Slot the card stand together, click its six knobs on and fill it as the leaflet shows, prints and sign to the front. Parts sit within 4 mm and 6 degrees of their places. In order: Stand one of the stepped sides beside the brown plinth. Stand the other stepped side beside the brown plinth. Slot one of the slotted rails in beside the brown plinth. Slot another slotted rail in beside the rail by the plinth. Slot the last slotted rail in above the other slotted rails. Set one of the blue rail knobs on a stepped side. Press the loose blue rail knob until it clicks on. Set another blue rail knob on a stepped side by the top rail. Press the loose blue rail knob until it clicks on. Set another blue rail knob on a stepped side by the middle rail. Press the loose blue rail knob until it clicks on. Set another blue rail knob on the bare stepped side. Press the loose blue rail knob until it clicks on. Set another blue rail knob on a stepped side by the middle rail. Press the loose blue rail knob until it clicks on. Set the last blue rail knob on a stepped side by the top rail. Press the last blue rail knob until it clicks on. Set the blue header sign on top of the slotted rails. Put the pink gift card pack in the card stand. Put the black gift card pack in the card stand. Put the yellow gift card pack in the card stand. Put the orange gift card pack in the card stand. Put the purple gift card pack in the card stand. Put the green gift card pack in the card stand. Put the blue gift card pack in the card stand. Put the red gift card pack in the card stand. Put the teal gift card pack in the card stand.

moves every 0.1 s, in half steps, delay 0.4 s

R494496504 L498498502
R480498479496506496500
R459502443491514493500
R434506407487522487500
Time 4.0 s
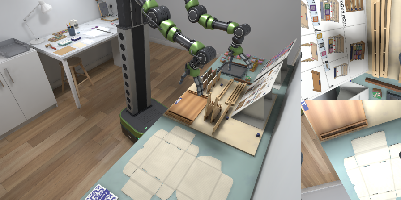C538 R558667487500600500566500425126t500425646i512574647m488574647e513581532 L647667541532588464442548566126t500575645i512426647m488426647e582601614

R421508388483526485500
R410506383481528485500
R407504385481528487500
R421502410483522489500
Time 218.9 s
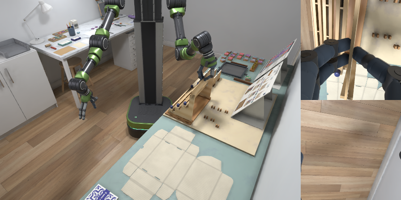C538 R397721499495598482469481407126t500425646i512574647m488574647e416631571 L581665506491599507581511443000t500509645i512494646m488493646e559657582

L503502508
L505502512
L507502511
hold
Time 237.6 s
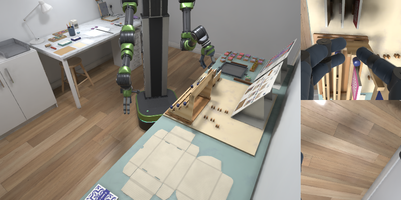C538 R462721511500598481494481402126t500425646i512574647m488574647e462631585 L599675561506600495581492442013t500516645i512485647m488485646e576669646

L500560506
L500536504
hold
hold
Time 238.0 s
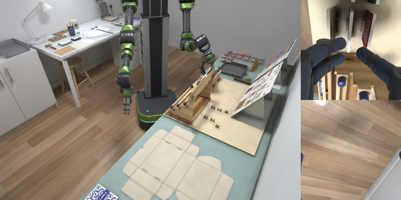C538 R462721511500598481494481402126t500425646i512574647m488574647e462631585 L601693567500600500581500442013t500516645i512485647m488485646e576672656

hold
hold
L500512502
L500526502502500500500
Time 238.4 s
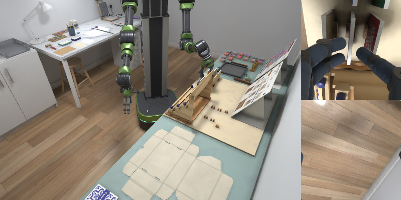C538 R462721511500598481494481402126t500425646i512574647m488574647e462631585 L601701567500600500581500442013t500516645i512485646m488485646e576673659

L500534502
L500534502
L500530502
L500526502
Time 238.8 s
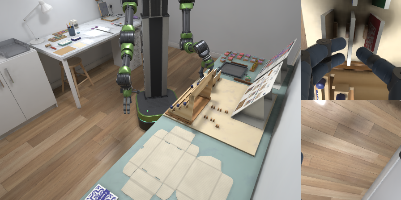C538 R462721511500598481494481402126t500425646i512574647m488574647e462631585 L601702567500600499581500442013t500516645i512485646m488485646e576673659

hold
hold
L500502502
hold
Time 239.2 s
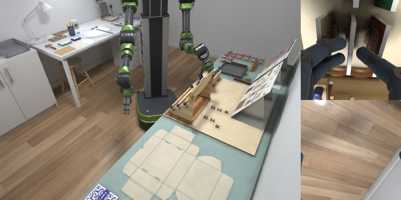C538 R462721511500598481494481402126t500425646i512574647m488574647e462631585 L601707567500600501581500442013t500516645i512485647m488485646e576674660

hold
hold
hold
L498500502
hold
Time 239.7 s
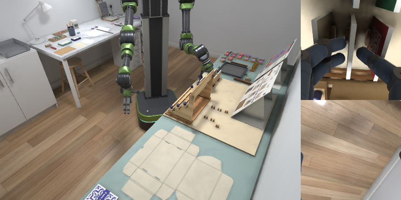C538 R462721511500598481494481402126t500425646i512574647m488574647e462631585 L601709567500600500581500442013t500516645i512485647m488485646e576674661

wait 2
Lt500496500i500504500m500504500
Li500505500
Lt500495500i500505500m500504500
Lt500495500i500505500m500505500
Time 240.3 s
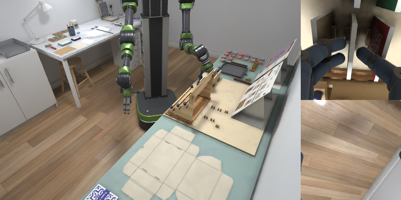C538 R462721511500598481494481402126t500425646i512574647m488574647e462631585 L601709567500600500581500442013t500516645i512485647m488485646e576674661

Lt500495500i500505500
Lt500501500i500501500m500505500
Lt500497499i500502499m500501499
Lt500494497i500505498m500503498
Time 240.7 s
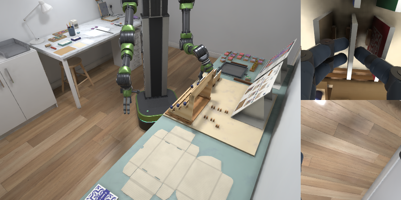C538 R462721511500598481494481402126t500425646i512574647m488574647e462631585 L601709567500600500581500442006t500512645i512489647m488489646e576674661

Lt500489495i500507497m500505497
Lt500491496
L500492502m500506498
L500466502i500507497
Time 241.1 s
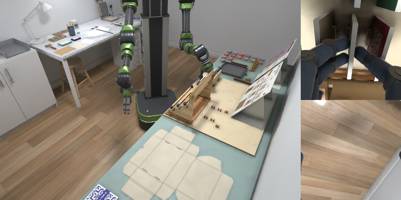C538 R462721511500598481494481402126t500425646i512574647m488574647e462631585 L601709567500600500581500442004t500512646i512491647m488491647e576674661

L500434500
L500398500
L498372498
L498356498498500498500
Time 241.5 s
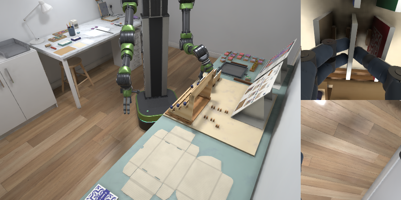C538 R462721511500598481494481402126t500425646i512574647m488574647e462631585 L601709567500600500581500442002t500510645i512491647m488491646e576674661

L496350496
L491348491498500498500
L484350481498500496500
L471364462493500493500
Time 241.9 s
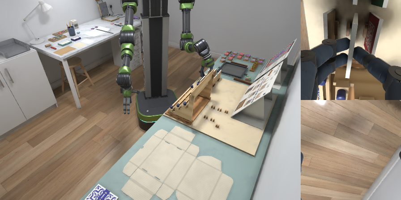C538 R462721511500598481494481402126t500425646i512574647m488574647e462631585 L601696567500600500581500442002t500510645i512491647m488491647e576673657

L455384441489500489500
L437412417485500485500
L426434400482500481500
L417448388480500479500
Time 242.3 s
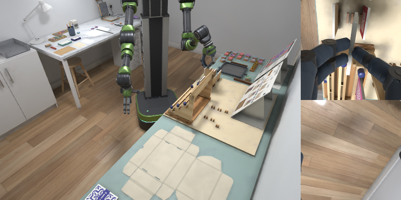C538 R462721511500598481494481402126t500425646i512574647m488574647e462631585 L600673565502600498581498442002t500510645i512491647m488491647e577669646

L415456384478500480500
L412458383478500480500m500507497
L414462382478500480500
L417474384478500478500
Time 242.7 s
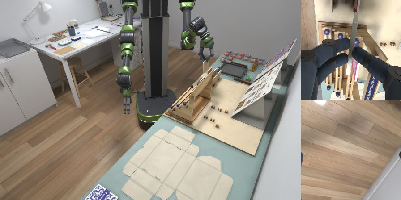C538 R462721511500598481494481402126t500425646i512574647m488574647e462631585 L592657553509599492581488442002t500510645i512491647m488491647e573662633

L421496392478502480500
L437544415483502483500
L457590441487502489500
L478620470
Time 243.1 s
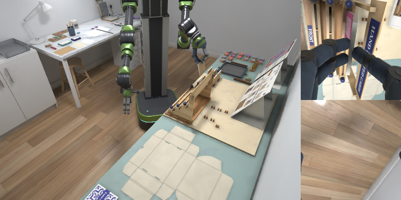C538 R462721511500598481494481402126t500425646i512574647m488574647e462631585 L579651534520596482579473445002t500510645i512491647m488491646e564654623

L491626487
L498610496
L500588500
L500556502498500500500
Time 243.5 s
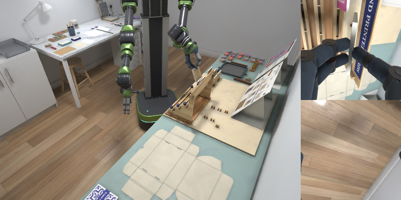C538 R462721511500598481494481402126t500425646i512574647m488574647e462631585 L568654519529592473575460447001t500510645i512491647m488491646e557649619

hold
hold
hold
hold
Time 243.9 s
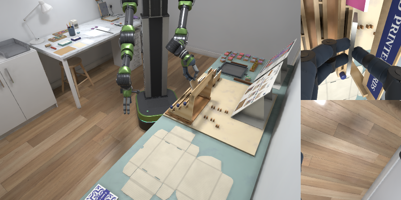C538 R462721511500598481494481402126t500425646i512574647m488574647e462631585 L567672517530591471575459448001t500510645i512491647m488491646e557653623

hold
hold
hold
hold
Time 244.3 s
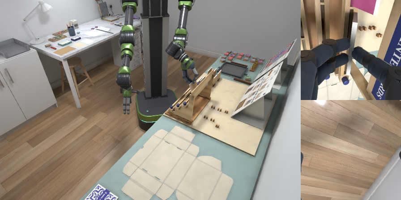C538 R462721511500598481494481402126t500425646i512574647m488574647e462631585 L566676517530591471575459448001t500510645i512491647m488491646e557653624

hold
L502490506498498502500
L501484508498496504500
L501488508
L500498506
L500506506
L500508506
L499506508
